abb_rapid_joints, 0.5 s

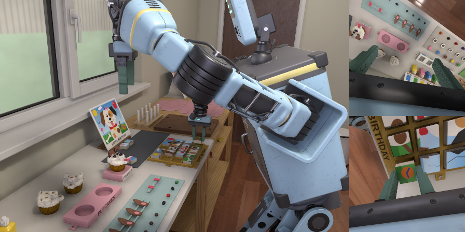R joints 71 100 -81 139 72 -63 150, 249 -403 43, 2 5 -100, 96 -29 0, 36. L joints 137 32 -82 78 109 -115 52, 504 203 437, 0 0 -100, 0 100 0, 110. Torso joints 454. Base. Camera 365 1017 605, 1 -95 -30, -100 -1 2
T_ROB_R: MoveAbsJ [71.1,100.1,-81.3,139.2,71.8,-62.7,150.0], vmax, fine, tool0;
T_ROB_R: g_MoveTo 36.2;
T_ROB_L: MoveAbsJ [137.4,31.5,-81.9,77.6,109.1,-115.4,52.1], vmax, fine, tool0;
T_ROB_L: g_MoveTo 110.0;
Set_torso [453.7];
Set_base [0.0,0.0,0.0];

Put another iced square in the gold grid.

T_ROB_R: MoveAbsJ [68.8,97.9,-83.4,137.1,68.3,-60.2,150.9], vmax, fine, tool0;
T_ROB_R: g_MoveTo 51.2;
